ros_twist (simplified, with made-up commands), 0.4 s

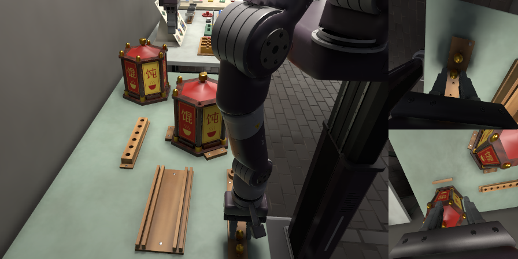R 463 -344 326, 1 -1 -100, 3 100 -1, 49. L 225 314 26, 0 0 -100, 100 -2 0, 30. Base. Camera 324 734 646, 4 -80 -59, -100 -6 1

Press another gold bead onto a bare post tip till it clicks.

right_twist: {linear: {x: 0.000, y: 0.000, z: 0.000}, angular: {x: 0.00, y: 0.00, z: 0.00}}
right_gripper: {position: 0.049}
left_twist: {linear: {x: 0.000, y: 0.000, z: -0.001}, angular: {x: 0.00, y: 0.01, z: 0.00}}
left_gripper: {position: 0.000}
cmd_vel: {linear: {x: 0.000, y: 0.000}, angular: {z: 0.000}}
